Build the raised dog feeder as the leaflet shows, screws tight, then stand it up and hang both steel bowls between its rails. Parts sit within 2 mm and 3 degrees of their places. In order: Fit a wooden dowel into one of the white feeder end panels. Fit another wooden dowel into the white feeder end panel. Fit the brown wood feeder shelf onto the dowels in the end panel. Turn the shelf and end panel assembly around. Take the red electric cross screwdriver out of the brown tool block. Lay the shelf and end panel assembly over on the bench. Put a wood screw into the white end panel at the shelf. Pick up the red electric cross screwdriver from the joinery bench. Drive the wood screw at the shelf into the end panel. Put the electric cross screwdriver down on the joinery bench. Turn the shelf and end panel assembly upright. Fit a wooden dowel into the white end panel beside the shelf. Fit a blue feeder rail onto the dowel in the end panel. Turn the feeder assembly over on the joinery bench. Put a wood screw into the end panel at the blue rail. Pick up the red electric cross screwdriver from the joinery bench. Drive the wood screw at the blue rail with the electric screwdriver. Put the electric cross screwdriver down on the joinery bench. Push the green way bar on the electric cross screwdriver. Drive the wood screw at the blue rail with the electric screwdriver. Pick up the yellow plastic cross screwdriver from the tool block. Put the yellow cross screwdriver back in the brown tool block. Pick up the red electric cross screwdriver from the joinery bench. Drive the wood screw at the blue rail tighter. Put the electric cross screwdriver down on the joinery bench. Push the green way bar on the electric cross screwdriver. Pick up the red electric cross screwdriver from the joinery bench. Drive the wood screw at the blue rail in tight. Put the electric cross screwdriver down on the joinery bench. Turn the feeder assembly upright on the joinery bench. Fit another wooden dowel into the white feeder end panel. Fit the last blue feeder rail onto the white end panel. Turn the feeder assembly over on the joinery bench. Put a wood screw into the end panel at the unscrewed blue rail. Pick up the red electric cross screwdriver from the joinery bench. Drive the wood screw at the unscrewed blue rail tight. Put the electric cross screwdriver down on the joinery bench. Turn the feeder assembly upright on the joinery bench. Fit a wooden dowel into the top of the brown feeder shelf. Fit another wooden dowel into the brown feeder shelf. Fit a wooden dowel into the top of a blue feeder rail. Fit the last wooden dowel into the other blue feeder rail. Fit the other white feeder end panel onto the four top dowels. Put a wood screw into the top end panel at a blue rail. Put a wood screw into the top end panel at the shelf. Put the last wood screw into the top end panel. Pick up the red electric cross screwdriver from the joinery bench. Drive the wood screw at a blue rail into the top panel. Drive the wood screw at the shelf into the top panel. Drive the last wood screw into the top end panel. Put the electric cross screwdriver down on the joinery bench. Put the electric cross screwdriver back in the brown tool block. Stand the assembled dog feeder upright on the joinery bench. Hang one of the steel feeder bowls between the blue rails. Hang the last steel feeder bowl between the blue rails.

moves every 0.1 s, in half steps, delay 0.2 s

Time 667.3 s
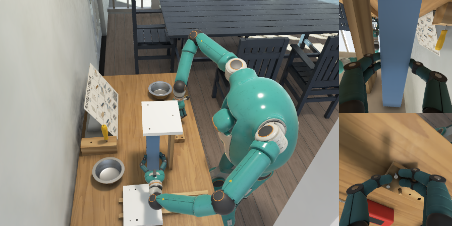C543 R521813581500600500566500425012t500485629i512514631m488514630e544704632 L488778472489499599401502489053t500534645i512464647m488464646e555741393

Rt500504500i500495500m500495500
hold
Rt500504500i500495500m500495500
Rt500504500i500495500m500495500
